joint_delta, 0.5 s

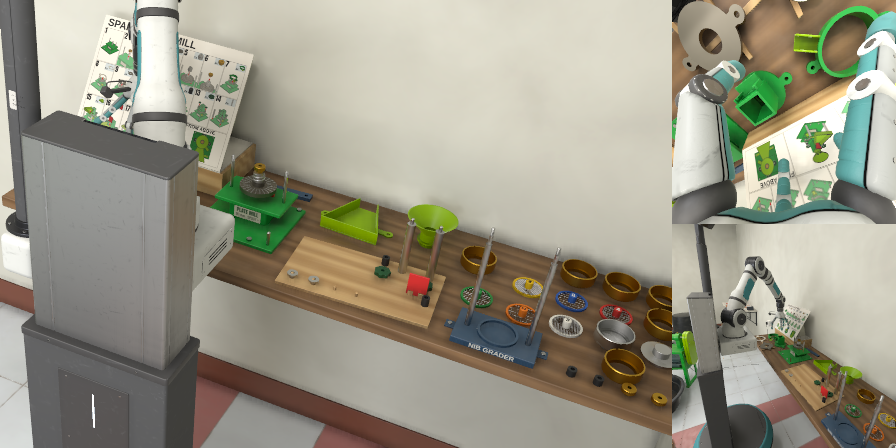R joints -33 27 103 -1 50 33, 504 290 162, 0 -1 -100, 100 2 0, 143, tips 0 -78 148, 110 -36 131, 47 64 148, -47 64 148, -112 -37 130. Torso joints 703. Base. Camera -1106 -655 1119, 82 22 -53, 34 -93 13

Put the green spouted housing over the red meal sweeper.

R400618382506497611482t500505500i501499499m496496500r504495500l500500500 B500500500
